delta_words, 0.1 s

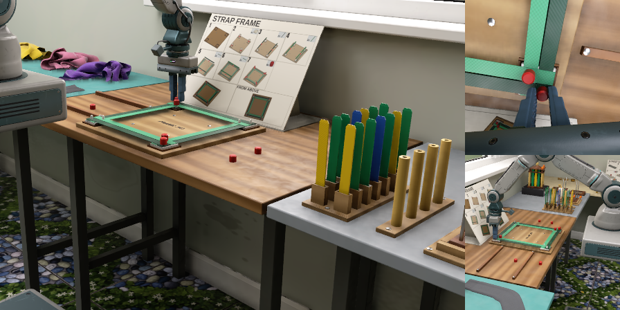R -148 380 1708, 0 100 0, -87 0 49, 15. Base. Camera 422, 1 31 95, 100 -3 0

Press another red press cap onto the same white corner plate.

R down 1 open 15 B500500500
